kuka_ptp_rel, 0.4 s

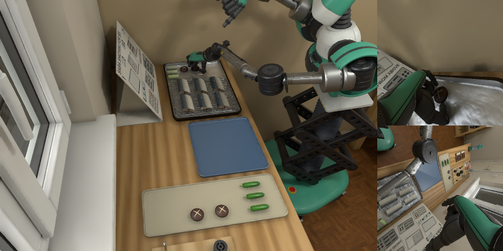R joints 124 10 -59 74 84 -98 -56, 535 32 419, 70 -22 -69, -16 88 -44, 72, tips 15 -12 123, 15 105 124, 6 43 74, -10 40 66, -21 40 59. L joints 89 -5 -90 59 48 -43 43, 617 -218 7, 16 -14 -98, -78 59 -21, 30, tips 15 -16 107, 16 -79 108, 6 -43 69, -10 -40 59, -22 -42 54. Torso joints 184. Base. Camera 669 1104 890, -1 -72 -70, -100 1 0

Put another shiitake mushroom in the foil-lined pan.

L: PTP_REL {A1 1.12, A2 0.28, A3 0.96, A4 0.96, A5 0.88, A6 -1.43, A7 -0.51}
L: GRIP(31.5)
L: SET_middle({middle_x 0.0, middle_y -1.5, middle_z 1.1})
L: SET_ring({ring_x 0.3, ring_y 0.5, ring_z 1.1})
L: SET_little({little_x 0.9, little_y -0.1, little_z 1.7})
